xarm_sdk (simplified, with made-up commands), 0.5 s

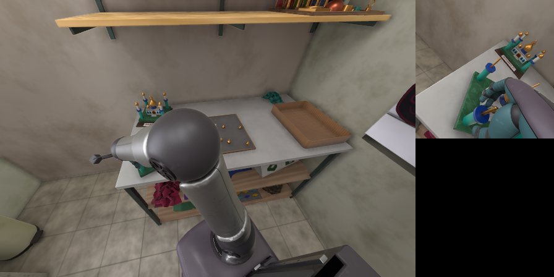R 516 227 919, 1 3 -100, 100 -7 0, 43, tips 14 18 124, 24 76 126, 6 76 125, -10 41 60, -21 40 55. Base. Camera 13 116 1466, 62 -34 -71, -47 -88 0
arm.set_servo_cartesian([515.9, 227.5, 919.0, 179.8, -1.8, 86.1])
arm.set_gripper_position(380)
arm.move_thumb(14.4, 17.7, 124.3)
arm.move_index(23.7, 75.8, 125.9)
arm.move_middle(6.0, 75.6, 125.5)
arm.move_ring(-9.8, 41.2, 59.7)
arm.move_little(-21.5, 39.8, 54.8)
base.move(0.0, 0.0, 0.0)

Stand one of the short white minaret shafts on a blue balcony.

arm.set_servo_cartesian([519.2, 220.9, 985.6, 179.7, -1.8, 86.1])
arm.set_gripper_position(371)
arm.move_thumb(15.4, 18.2, 124.3)
arm.move_index(23.7, 74.9, 125.9)
arm.move_middle(6.0, 75.4, 125.5)
arm.move_ring(-9.7, 40.4, 63.8)
arm.move_little(-21.8, 39.8, 57.4)
base.move(0.0, 0.2, 0.0)
